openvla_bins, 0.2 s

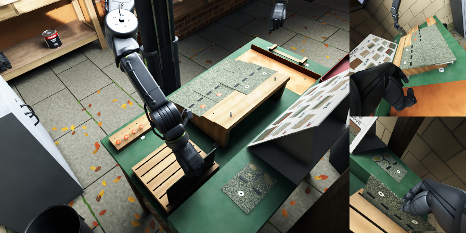R 56 160 712, 4 62 79, 66 58 -49, 0, tips 13 32 105, 20 44 106, 6 44 105, -9 34 55, -18 33 50. L 450 -403 1091, 8 64 76, 33 -74 59, 7, tips 15 -25 91, 15 -54 92, 5 -37 62, -8 -33 55, -18 -32 50. Base. Camera 1625, -8 -64 -76

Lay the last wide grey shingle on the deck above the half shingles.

128 120 117 128 128 128 0 131 145 115 125 119 123 127 120 122 128 128 126 129 128 126 128 128 128 128 128 128 23 128 128 128 128 128 128 128 128 128 128 128 128 128 128 128 128 128 128
